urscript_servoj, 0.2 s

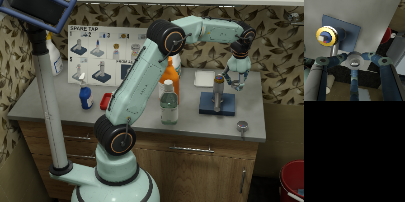R joints 41 27 77 9 66 51, 436 -358 163, 6 0 -100, -9 -100 0, 39, tips 0 -27 146, 25 15 146, -24 14 146. Torso joints 236. Camera -781 -447 1069, 72 28 -64, 32 -94 -6
servoj([0.7089, 0.4773, 1.3412, 0.1583, 1.1565, 0.8976])
rq_move(184)
set_thumb([0.000, -0.027, 0.146])
set_index([0.025, 0.015, 0.146])
set_middle([-0.024, 0.014, 0.146])
set_torso([0.236])

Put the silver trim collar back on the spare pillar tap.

servoj([0.6585, 0.4106, 1.3658, 0.1673, 1.1851, 0.9465])
rq_move(210)
set_thumb([0.000, 0.002, 0.131])
set_index([-0.012, -0.007, 0.121])
set_middle([0.012, -0.006, 0.121])
